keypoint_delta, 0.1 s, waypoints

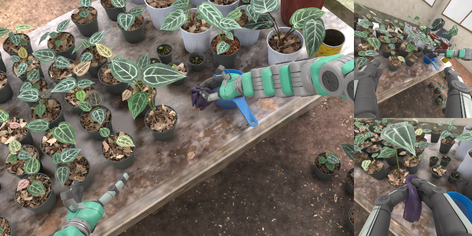R 9 1119 822, -73 59 35, 44 0 90, 0, tips 0 -8 146, 12 3 147, -12 4 147. L -268 985 445, 16 39 91, 92 -39 0, 126, tips 0 75 145, 12 -74 147, -12 -74 147. Camera 1355, -6 84 54, 100 7 0

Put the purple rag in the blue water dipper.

R532492539499500498504500506t500515493i500487494m500490496 L500500499
